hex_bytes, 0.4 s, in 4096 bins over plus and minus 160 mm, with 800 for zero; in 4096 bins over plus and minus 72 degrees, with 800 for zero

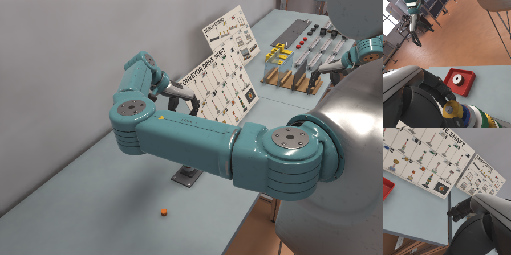R 430 631 984, 0 100 0, -54 0 84, 96, tips 15 -12 123, 21 106 124, 4 106 125. L -60 597 821, 0 100 0, -94 0 -35, 26, tips 16 -26 124, 25 -67 125, 7 -68 125. Base. Camera 844, -4 61 79, 100 6 0

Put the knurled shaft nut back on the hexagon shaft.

8008008008008008000008008008008008008008008008008037FC8007FA7FC8D8AD38098BD82980B79781380079181F800800800
